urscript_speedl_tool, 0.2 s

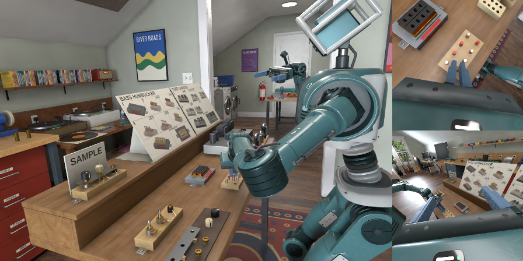R 315 44 1194, -89 13 -43, -45 -13 88, 110. L 127 398 928, -3 80 60, 100 0 4, 8. Base. Camera 458, -1 23 97, 100 5 0

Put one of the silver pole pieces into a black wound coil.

speedl(in_tool([0.000, 0.000, 0.000, 0.00, 0.00, 0.00]), a=5) # right
rq_move(0) # right
speedl(in_tool([0.133, -0.145, -0.014, 0.00, 0.00, 0.00]), a=5) # left
rq_move(255) # left
set_base([0.000, 0.000, 0.00])
